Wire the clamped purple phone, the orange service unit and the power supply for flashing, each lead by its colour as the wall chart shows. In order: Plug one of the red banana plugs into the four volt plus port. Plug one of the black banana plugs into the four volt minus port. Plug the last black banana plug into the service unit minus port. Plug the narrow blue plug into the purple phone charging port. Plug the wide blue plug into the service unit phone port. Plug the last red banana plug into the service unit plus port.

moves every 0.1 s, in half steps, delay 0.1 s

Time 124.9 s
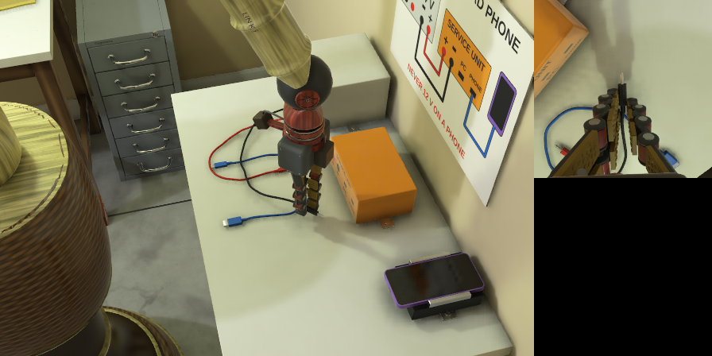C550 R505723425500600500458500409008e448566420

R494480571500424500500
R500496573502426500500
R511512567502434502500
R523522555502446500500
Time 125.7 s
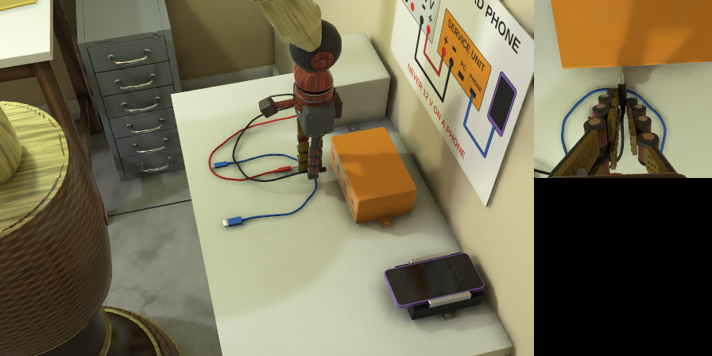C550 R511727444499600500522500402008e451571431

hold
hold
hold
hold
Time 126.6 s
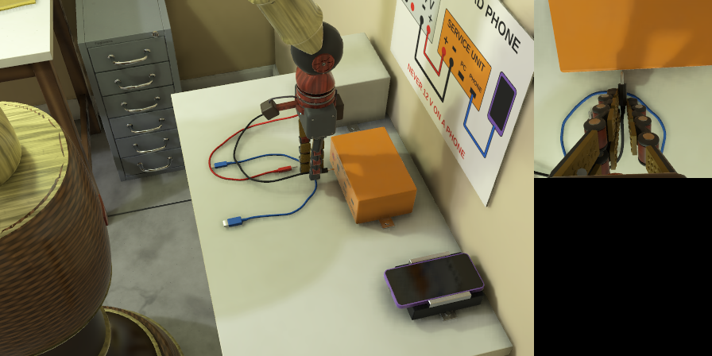C550 R511727444500600500522500402008e451571430

R502496500500496500500
R506496501
R509496502500496498500
R509496502
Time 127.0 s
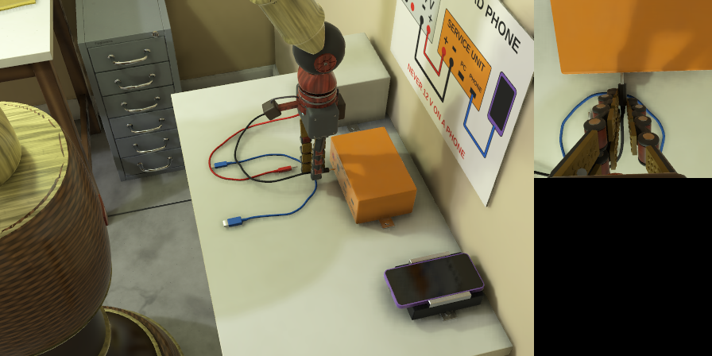C550 R512727444500600500524500403008e452572431

R509494502
R508494500
R506496501
hold
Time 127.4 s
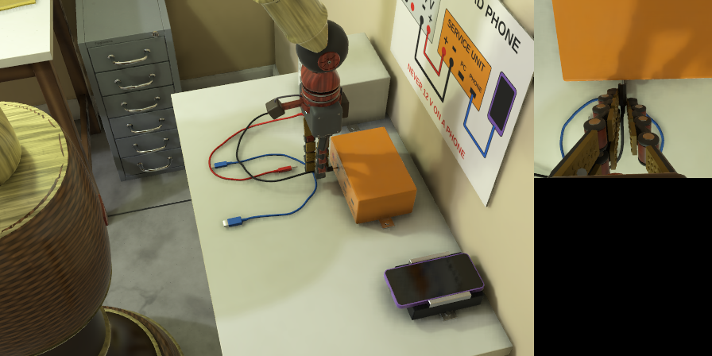C550 R514726444500600500524500403008e452572431

hold
R506496501
R513494502500500498500
R517492503501500496500
R519490502
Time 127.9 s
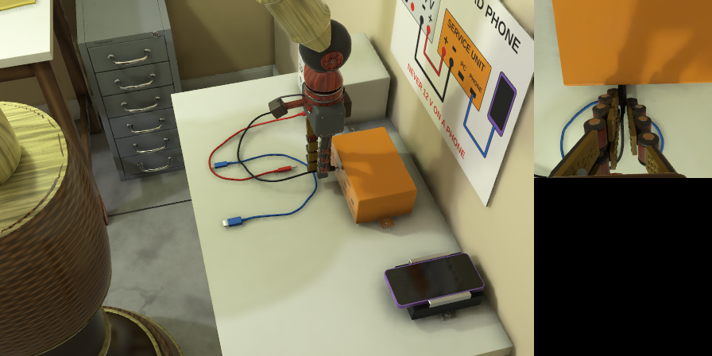C550 R515726444500600500524500403008e453573431

R519488504
R523488504501500494500
R525488505
R527488505
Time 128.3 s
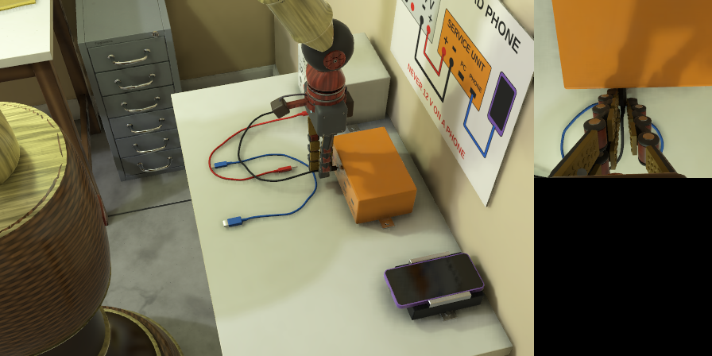C550 R516726445500600500525500403008e454573431

hold
hold
hold
R521488504
hold
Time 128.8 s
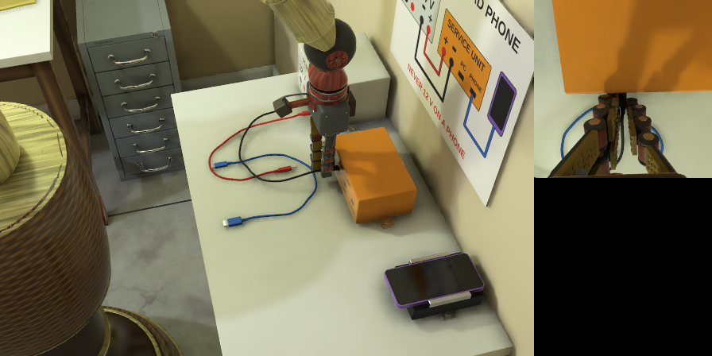C550 R516726445500600500524500403008e454574431

R524488506
R521488504
R513492502501500496500
R502494500502500498500
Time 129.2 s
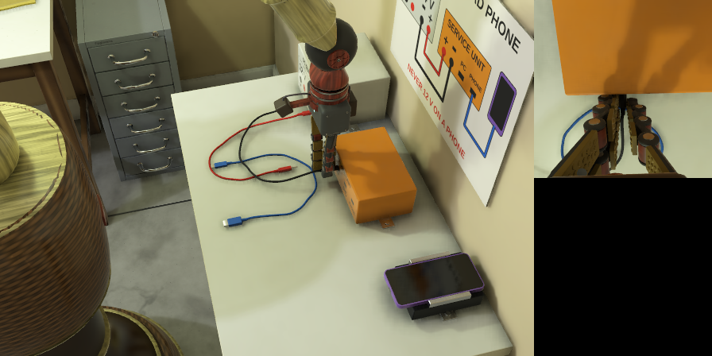C550 R517726445500600500525500403008e454574431

R496498499500500500500
R489500496500500502500
hold
hold
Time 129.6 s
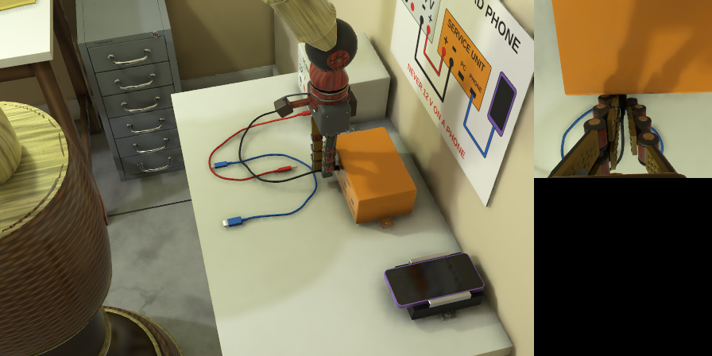C550 R517726445500600500525500403008e454573431

R496496499500500500500
hold
hold
hold
R498496498
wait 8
R498496498500500500513
hold
hold
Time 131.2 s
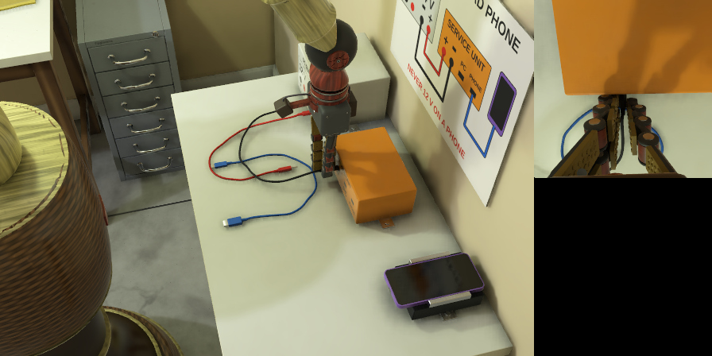C550 R517726445500600500525500403008e454573431

hold
hold
R500498500
R494492499
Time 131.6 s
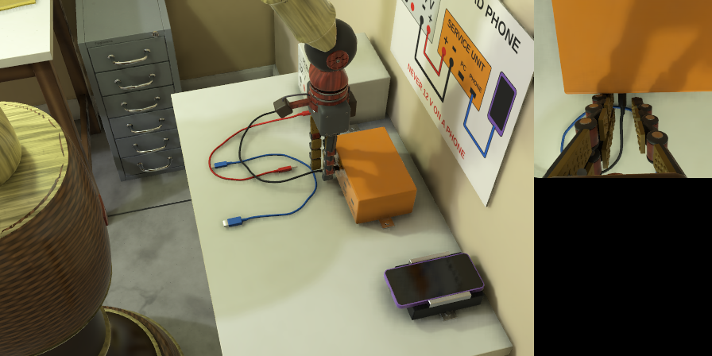C550 R516726445500600500525500403021e454573431

R481478498
R465466501500488500500
R450466506500460500500
R445472513500436500500
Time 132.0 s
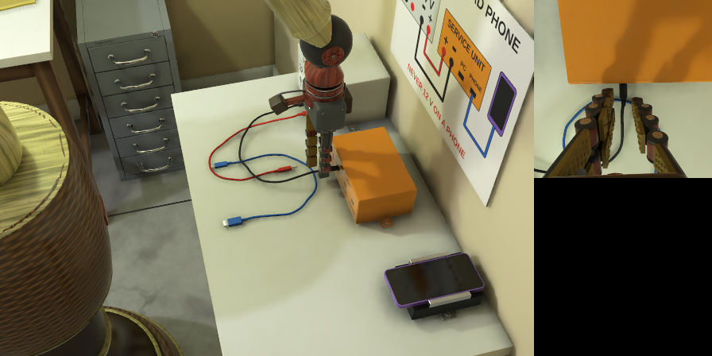C550 R512722445500600500530500405021e449568431

R448484514500422500500
R452492514500416500500
R455496511500414500500
R458496512500416500500
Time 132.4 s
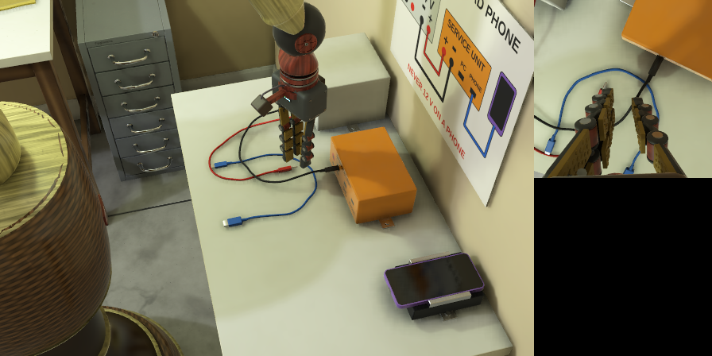C550 R502720448500600500575500434021e443564432

R460496512500416500500
R459498510498416500500
R461496510500416500500
R462498512500416500500
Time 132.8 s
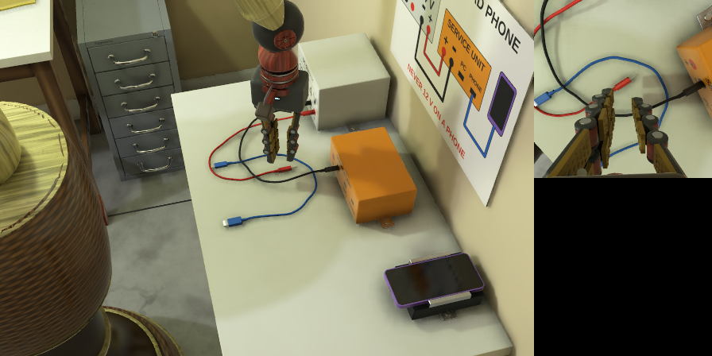C550 R494720450500600500599500486021e439561434

R461498510500416500500
R461498510500416500500
R461498510500416500500
R461500510500416500500
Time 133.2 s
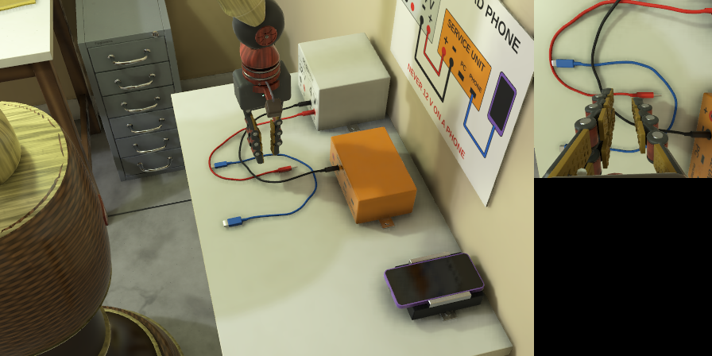C550 R487720453500600500590500543021e436560436

R461502510500416500500
R461506510500416500500
R461510510500414500500
R459514510500414500500
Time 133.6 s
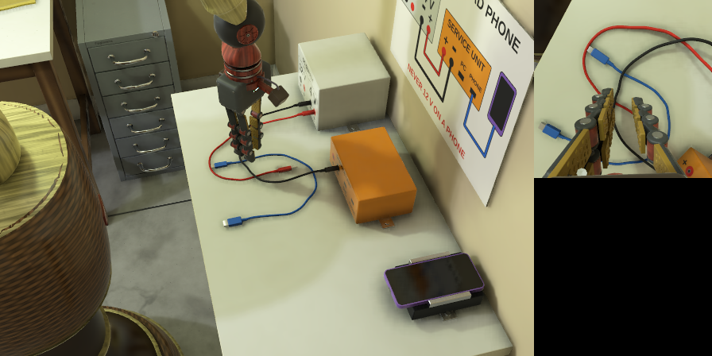C550 R479721455501600500552500586021e433559438

R457518511500416500500
R459522510500422500500
R463526509500430500500
R471522506500448502500
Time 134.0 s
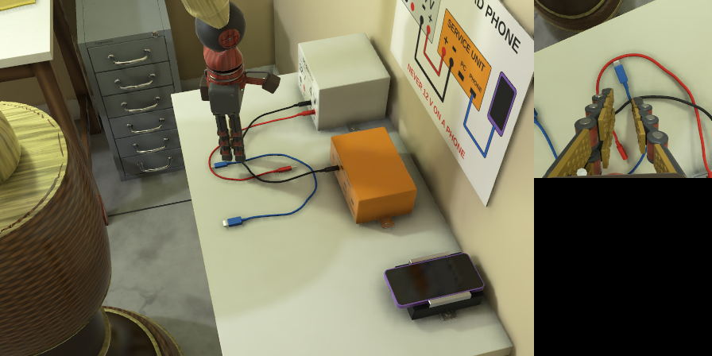C550 R471725458501600500498500600021e432561441

R484512501500472502500
hold
hold
hold
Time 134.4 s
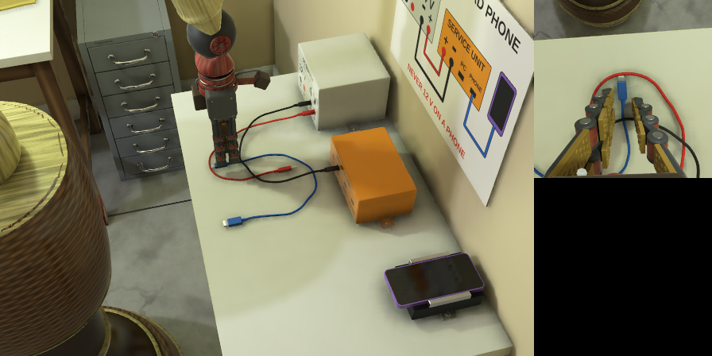C550 R469728458500600500480500598021e433562442

hold
R500508498
R500520498
R500526498
